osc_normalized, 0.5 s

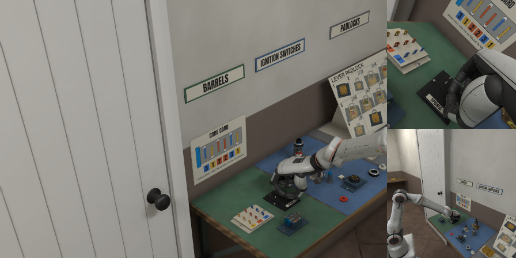R 659 62 10, 16 8 -98, 85 49 18, 0, tips 24 57 155, 26 75 157, 9 62 103, -14 57 92, -30 56 83. Base. Camera -526 939 1144, 79 -36 -49, -45 -89 -8

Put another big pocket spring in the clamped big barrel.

[0.007, -0.007, 0.020, 0.000, 0.000, 0.000, 0.99, 0.000, 0.000, 0.000, 0.000, 0.000, 0.000, 0.001, 0.001, -0.026, 0.001, 0.007, -0.027, 0.004, 0.007, -0.014, 0.000, 0.000, 0.000]
